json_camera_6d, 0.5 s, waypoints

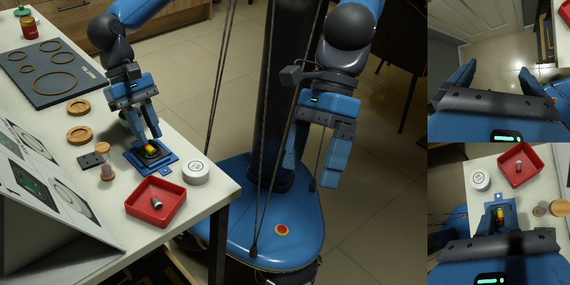R -136 -15 885, 35 92 19, -76 40 -51, 25. L 149 44 660, -24 96 12, -35 -20 91, 94. Camera 632, 3 -76 -65
{"right": {"position": [-0.136, -0.015, 0.885], "rotation": [0.540, -0.036, -0.841, -0.764, 0.398, -0.508], "gripper": 0.025}, "left": {"position": [0.149, 0.044, 0.660], "rotation": [-0.904, -0.177, -0.390, -0.354, -0.204, 0.913], "gripper": 0.094}}

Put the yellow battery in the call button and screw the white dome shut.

{"right": {"position": [-0.113, -0.019, 0.866], "rotation": [0.939, -0.192, -0.285, -0.201, 0.366, -0.909], "gripper": 0.065}, "left": {"position": [0.149, 0.043, 0.660], "rotation": [-0.904, -0.177, -0.390, -0.354, -0.204, 0.913], "gripper": 0.094}}
